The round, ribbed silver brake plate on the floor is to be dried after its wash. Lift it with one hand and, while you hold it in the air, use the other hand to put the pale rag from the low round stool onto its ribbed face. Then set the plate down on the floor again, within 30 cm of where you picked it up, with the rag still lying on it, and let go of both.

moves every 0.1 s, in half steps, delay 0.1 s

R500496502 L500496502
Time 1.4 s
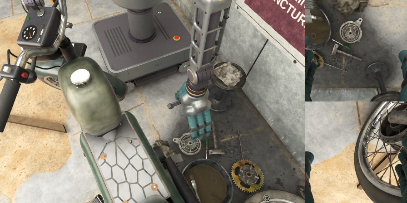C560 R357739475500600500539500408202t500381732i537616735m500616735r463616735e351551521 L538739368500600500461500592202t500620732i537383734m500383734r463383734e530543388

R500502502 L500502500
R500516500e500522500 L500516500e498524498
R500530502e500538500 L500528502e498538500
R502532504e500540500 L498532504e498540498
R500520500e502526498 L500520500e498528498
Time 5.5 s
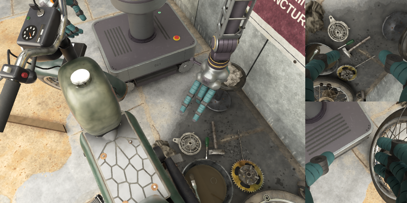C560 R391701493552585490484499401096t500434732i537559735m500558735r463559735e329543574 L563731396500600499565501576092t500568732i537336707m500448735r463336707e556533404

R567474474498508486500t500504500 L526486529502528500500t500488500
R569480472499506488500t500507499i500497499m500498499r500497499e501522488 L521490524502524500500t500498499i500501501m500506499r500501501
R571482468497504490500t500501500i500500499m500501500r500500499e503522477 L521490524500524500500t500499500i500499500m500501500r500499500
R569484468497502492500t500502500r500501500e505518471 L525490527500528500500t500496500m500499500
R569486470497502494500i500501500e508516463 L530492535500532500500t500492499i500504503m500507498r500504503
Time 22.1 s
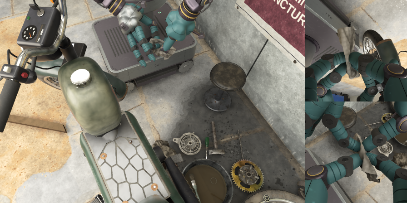C560 R501697455573565478471500404000t500502721i537649718m500528731r463649718e362566508 L508697443461591512470500405000t500497721i537336706m500470727r463336706e537512398

Rm500488496
Rm500488496
hold
hold
hold
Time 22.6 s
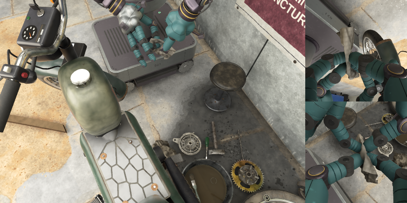C560 R501697455573564478471500404000t500503721i537649718m500529731r463649718e362566508 L508698443461591512470500405000t500497721i537336706m500470727r463336706e537513398

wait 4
Lt500519508m500489503
Lt500516506
Lt500516506
Lt500514504m500493503
Lt500514503m500495502
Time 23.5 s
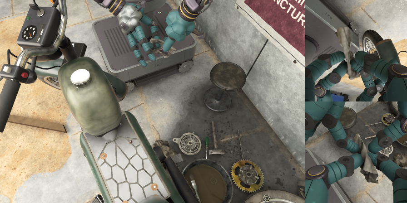C560 R501697455573564478471500404000t500503721i537649718m500529731r463649718e362566508 L508698443461591512470500405024t500513727i537336706m500460730r463336706e537513398

Lt500514503m500496502
Lt500514502m500496502
Lt500513502m500496502
Lt500513501m500496502
Lt500513501m500497502
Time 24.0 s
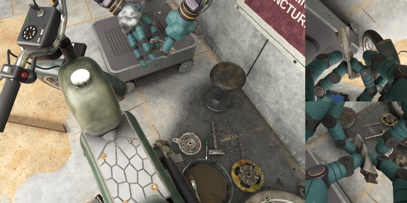C560 R501697455573564478471500404000t500503721i537649718m500529731r463649718e362566508 L508698443461591512470500405051t500532731i537336706m500454733r463336706e537513398

Lt500513500
Lt500513500
Lt500510500
L506494501t500506500
L520482496t500508500m500495500
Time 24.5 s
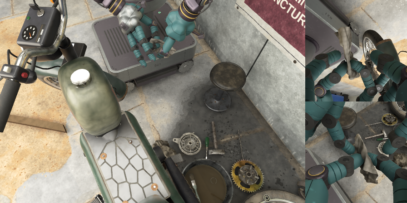C560 R501697455573564478471500404000t500503721i537649718m500529731r463649718e362566508 L508697443461591512470500405070t500550732i537336706m500451735r463336706e537513398

L537468490t500512500m500489500
L558456481500498500500t500517500m500484500
L569462470502494500500t500519500m500482500
L561498453504484496500t500519500m500482500
L544538441503476492500t500519500m500482500
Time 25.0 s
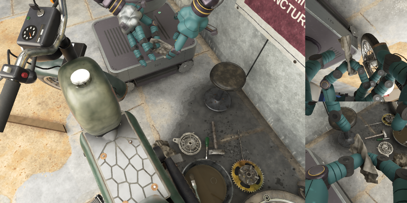C560 R501697455573564478471500404000t500503721i537649718m500529731r463649718e362566508 L521689437462592511474501403107t500568732i537336706m500433735r463336706e536503401

L527566437503472490500t500519500m500482500
R494498501 L517574438503470488500t500522500m500482500
R474498501500498500500 L511578438503468488500t500517500m500484500
R448498502500494502500 L511576436500468486500
R420500503500490502500e449520564 L513576436500470486500t500506499m500495499
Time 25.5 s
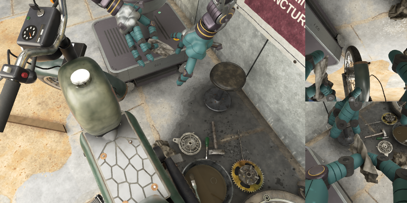C560 R497698454573565478472500404000t500503721i537649718m500529731r463649718e361566510 L528709420467594506502507400162t500596732i537336706m500406735r463336706e535518395

R402502503500488502500e443534581 L513578436500470486500
R396504502502486502500 L511580438500470486500t500502500
R405502501502488502500 L511580440500470486500e497570488
R434502500500492502500 L512584444499474488500
R462500500500496502500 L511588452497476490500
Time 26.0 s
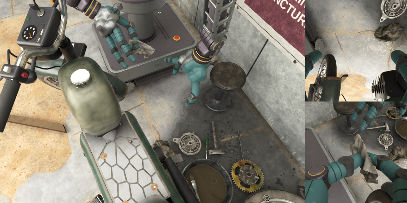C560 R471699455573567487482500402000t500503721i537649718m500529731r463649718e348571528 L531732403476597502531510405168t500600732i537336706m500403734r463336706e533536390

R486498502 L509592459493480493500
L508594465493484493500
L509596473491486495500
L505598477492486497500e506602513
L506598481490488497500e506604519
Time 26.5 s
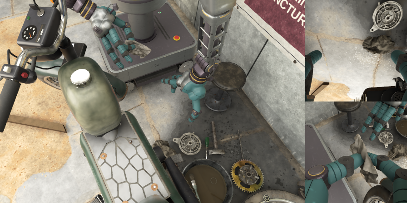C560 R468699455573567488484500401000t500503721i537649718m500529731r463649718e346572531 L534758394480598496546506411168t500600732i537336706m500403734r463336706e534560390

L506598479490490497500e503604524
L506598481490490497500e499606528
R500498500 L504598481492488497500e493606531
L504594483492490497500e488602534
L504582483492492497500e490592535
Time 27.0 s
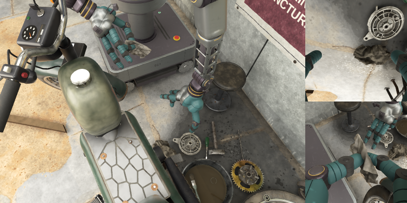C560 R468699455573567488483500401000t500503721i537649718m500529731r463649718e346571531 L535786388481598489555502416168t500600732i537336706m500403734r463336706e536588398

L503558488492492497500
L501534492
L502514496496498496500
hold
hold
